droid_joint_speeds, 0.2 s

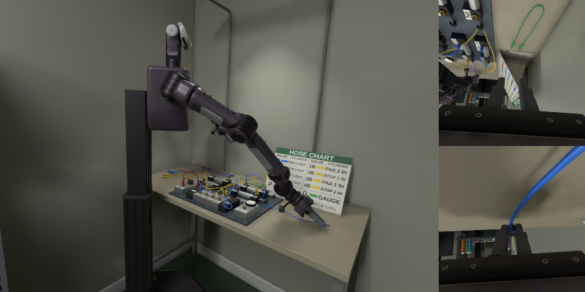R joints 62 18 -119 41 -20 -41 -31, 693 -307 880, 67 -44 -59, 55 83 0, 12. L joints 51 106 -76 121 -24 18 65, 431 348 1127, 50 -49 -71, 71 71 1, 24. Torso joints 913. Base. Camera 114 -1111 1339, 15 97 -16, 99 -15 4

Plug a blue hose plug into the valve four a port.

[0.23, -0.04, 0.02, 0.02, -0.10, 0.22, -0.20, 1.00, 0.00, -0.01, 0.00, -0.02, 0.00, 0.01, 0.00, 0.79, 0.000, 0.000, 0.000, 0.00]
